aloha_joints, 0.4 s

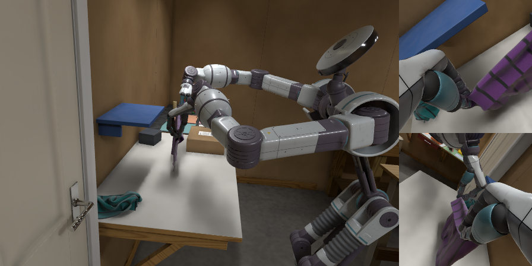R joints 125 55 -98 76 144 -69 -72, 794 -293 1117, 3 25 -97, 12 96 25, 0, tips 18 53 153, 28 63 155, 5 63 155. L joints 105 20 -72 95 47 -92 67, 801 -76 1063, -2 0 -100, -100 -1 2, 0, tips 18 -50 154, 25 -67 156, 6 -64 154. Torso joints 453. Base. Camera 635 1225 1509, 4 -95 -32, -100 -7 7
[1.836, 0.345, -1.260, 1.652, 0.819, -1.604, 1.175, 0.00, 0.018, -0.050, 0.154, 0.025, -0.067, 0.156, 0.006, -0.064, 0.154, 2.179, 0.959, -1.718, 1.321, 2.505, -1.207, -1.257, 0.00, 0.018, 0.053, 0.153, 0.028, 0.063, 0.155, 0.005, 0.063, 0.155, 0.453, 0.000, 0.000, 0.000]

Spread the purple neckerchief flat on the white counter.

[1.815, 0.355, -1.286, 1.673, 0.829, -1.599, 1.189, 0.00, 0.025, -0.084, 0.139, 0.029, -0.044, 0.146, 0.007, -0.054, 0.150, 2.066, 1.040, -1.638, 1.403, 2.559, -1.104, -1.291, 0.00, 0.025, 0.084, 0.140, 0.028, 0.043, 0.146, 0.007, 0.052, 0.149, 0.452, 0.000, 0.000, 0.000]
